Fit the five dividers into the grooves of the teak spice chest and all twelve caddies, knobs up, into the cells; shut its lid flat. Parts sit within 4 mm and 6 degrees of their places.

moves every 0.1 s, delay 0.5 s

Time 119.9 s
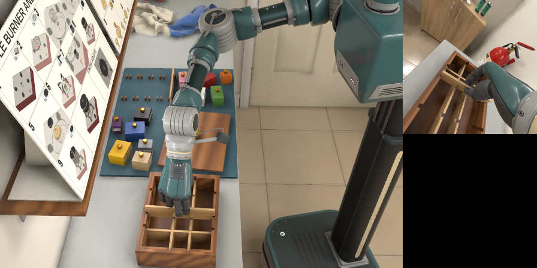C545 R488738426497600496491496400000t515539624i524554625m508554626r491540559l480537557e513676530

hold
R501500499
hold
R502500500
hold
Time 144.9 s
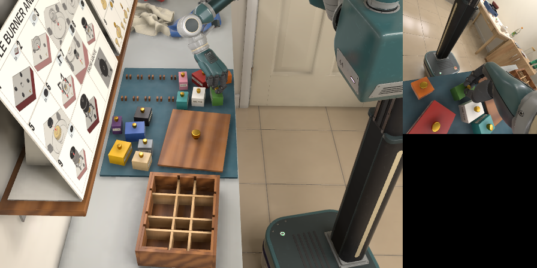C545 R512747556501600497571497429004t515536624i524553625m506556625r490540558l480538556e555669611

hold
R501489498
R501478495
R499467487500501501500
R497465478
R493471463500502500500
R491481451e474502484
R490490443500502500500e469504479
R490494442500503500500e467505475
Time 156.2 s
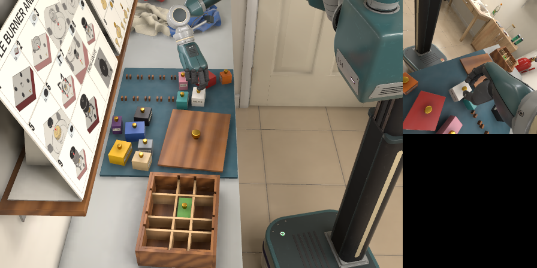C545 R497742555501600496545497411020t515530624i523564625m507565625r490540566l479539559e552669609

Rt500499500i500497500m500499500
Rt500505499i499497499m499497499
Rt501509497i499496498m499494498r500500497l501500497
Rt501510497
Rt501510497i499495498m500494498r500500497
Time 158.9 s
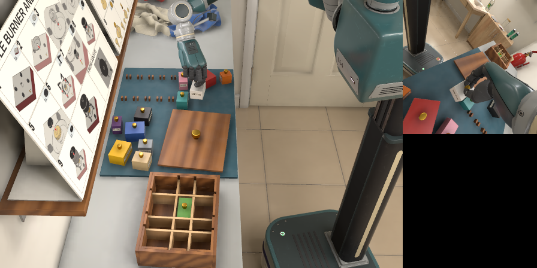C545 R495734550500600497532497405005t515535624i524555625m506556626r491540560l480537556e554666610

R493497454500520501500e482498487
R492498455500521500500
R492497455500521501500
R493497455500521501500
R493497455500520501500
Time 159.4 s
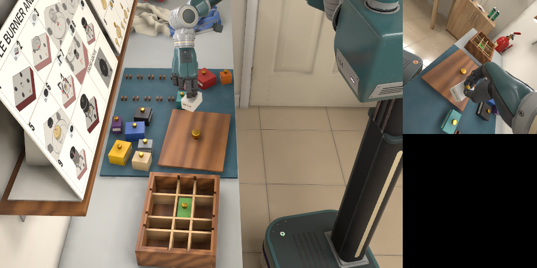C545 R490730526499600497499497400005t515535624i524555625m506556626r491540560l480537556e546668605

R493497455499520500500
R493497455499520500500
R492496453500521501500
R492497452500521501500
R491497450500521501500e474507454
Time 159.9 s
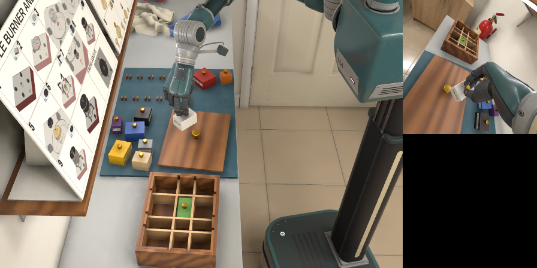C545 R486729503498600498464497407005t515535624i524555625m506556626r491540560l480537556e535668595

R491497448500521500500
R491496446500520500500
R492498448500518500500
R492501454500515501500
R494506466500511501500
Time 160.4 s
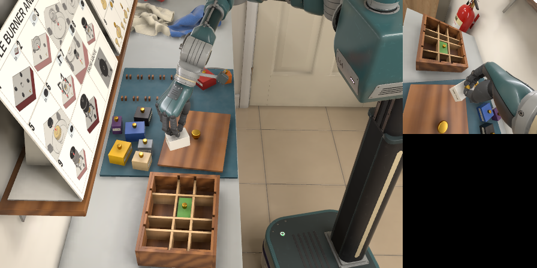C545 R482728483497600498437496422005t515535624i524555625m506556626r491540560l480537556e524671581

R497509478500507501500
R500507490
hold
hold
hold
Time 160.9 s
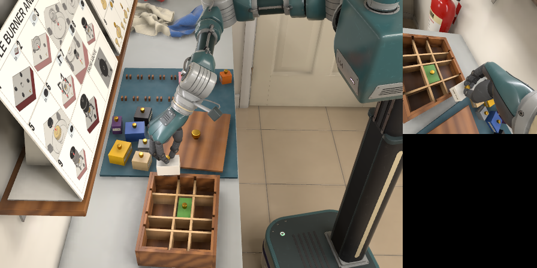C545 R476727455497600498415497447005t515535624i524555625m506556626r491540560l480537556e513675551

hold
hold
hold
hold
hold
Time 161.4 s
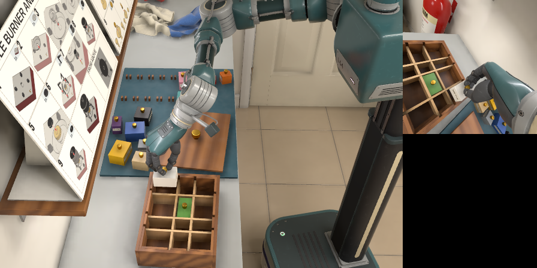C545 R476729452497600498413496451005t515535624i524555625m506556626r491540560l480537556e513677548

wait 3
R500500499500500501500
R499502499501500502500
R500503499502500503500
R501503499
R501503500e500500500
R501504500e500500500
R501505500e500501499
R501506499e500501498
R501506499e501504499
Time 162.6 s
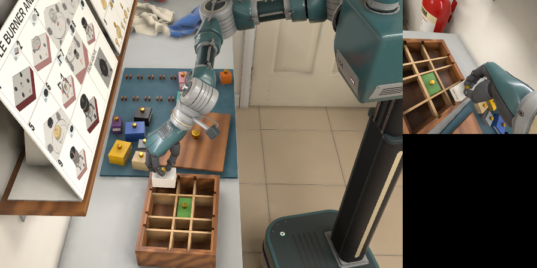C545 R475730452494600500413495451005t515535624i524555625m506556626r491540560l480537556e513677547

R501505499e501504499
R502506499e501504499
R501505499
R501506500
R501506500
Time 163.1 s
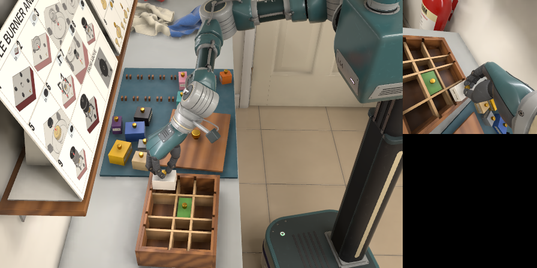C545 R475733452494600500413494451005t515535624i524555625m506556626r491540560l480537556e513678547

R502506500
R502505499
R502506499
R501506499
R501506499
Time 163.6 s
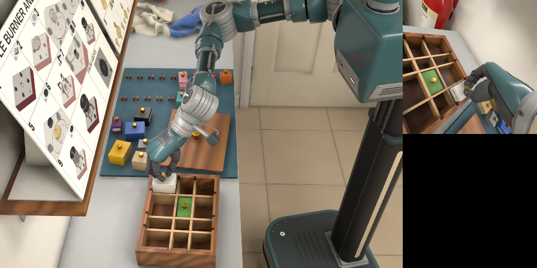C545 R475737452494600500413494451005t515535624i524555625m506556626r491540560l480537556e514680547

R501505499
R501505499
R501505499
R501506500
R502506500
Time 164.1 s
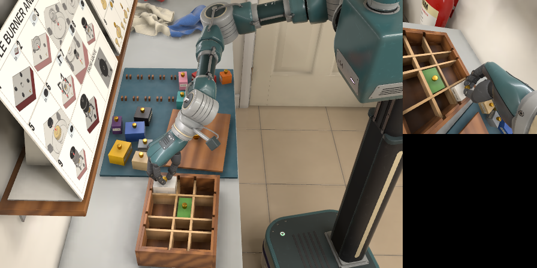C545 R475740452494600500413495451005t515535624i524555625m506556626r491540560l480537556e514681546

R502506500
R501505499
R501505499
R501505499
R501504499
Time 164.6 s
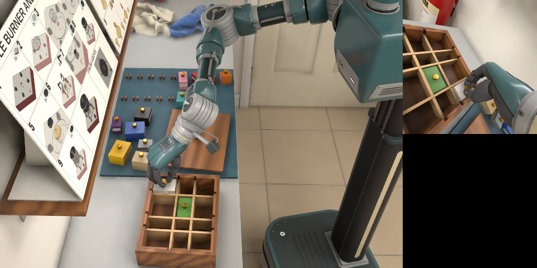C545 R475742452494600500413494451005t515535624i524555625m506556626r491540560l480537556e515683546

R501502499
hold
hold
Rt500506498i499497499m500497499l500499501
R501499500t500501500i500499500m500499500l500500501
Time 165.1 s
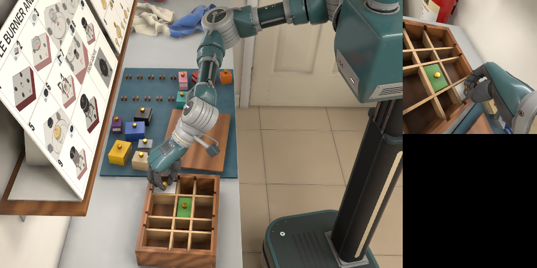C545 R475745452494600500413494451005t515535624i524555625m506555626r491540560l480537556e515685546

R501497500t500499500i500501500m500501500l500501500
R501493499t500499500i500502500m500502500l500501500
R501484499t500498500i500502500e497490501
R499475502t500498500i500503500m500503500e496486504
R491476515500501499500t500495500i500507500m500508500r500500502e497484515
R481484531t500497500r500500503l500500501e500487525
R473493543499502499500m500505499r500501503e504491534
R471499547498502499500r499501503e507495535
